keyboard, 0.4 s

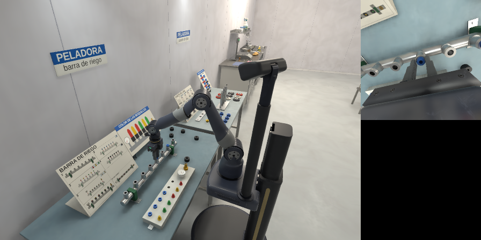R -164 813 1018, 0 100 0, 43 0 90, 25. Base. Camera 925, 0 47 88, 100 1 0

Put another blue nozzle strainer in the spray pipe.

> r5 s1 z10
